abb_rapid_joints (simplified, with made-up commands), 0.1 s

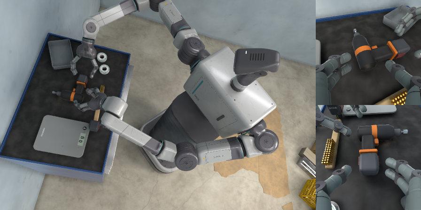R joints 99 105 -108 97 -48 53 -163, 477 -509 55, 50 51 -70, 71 -70 0, 64, tips 0 -41 146, 12 40 147, -12 40 147. L joints 68 -20 -59 53 -129 51 -99, 545 -392 68, 30 -71 -63, -92 -39 0, 64, tips 0 41 146, 12 -40 146, -12 -40 146. Torso joints 280. Camera 704 28 1142, -38 -16 -91, -78 58 23
T_ROB_R: MoveAbsJ [98.8,104.6,-108.2,97.2,-47.8,53.0,-162.9], v10, fine, tool0;
T_ROB_R: g_MoveTo 63.9;
T_ROB_R: Set_thumb [0.0,-41.0,145.8];
T_ROB_R: Set_index [11.5,40.0,146.5];
T_ROB_R: Set_middle [-11.5,40.0,146.5];
T_ROB_L: MoveAbsJ [67.9,-19.7,-59.3,52.7,-128.7,51.1,-98.6], v10, fine, tool0;
T_ROB_L: g_MoveTo 64.3;
T_ROB_L: Set_thumb [0.0,41.3,145.7];
T_ROB_L: Set_index [11.5,-40.1,146.4];
T_ROB_L: Set_middle [-11.5,-40.1,146.4];
Set_torso [279.8];

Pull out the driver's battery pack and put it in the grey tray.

T_ROB_R: MoveAbsJ [98.4,103.2,-109.9,97.1,-46.5,50.4,-164.1], v150, fine, tool0;
T_ROB_R: g_MoveTo 61.6;
T_ROB_R: Set_thumb [0.0,-40.2,145.8];
T_ROB_R: Set_index [11.5,39.1,146.5];
T_ROB_R: Set_middle [-11.5,39.1,146.5];
T_ROB_L: MoveAbsJ [68.3,-21.4,-61.2,47.8,-126.8,47.5,-100.3], v200, fine, tool0;
T_ROB_L: g_MoveTo 62.0;
T_ROB_L: Set_thumb [0.0,40.5,145.7];
T_ROB_L: Set_index [11.5,-39.2,146.4];
T_ROB_L: Set_middle [-11.5,-39.2,146.4];
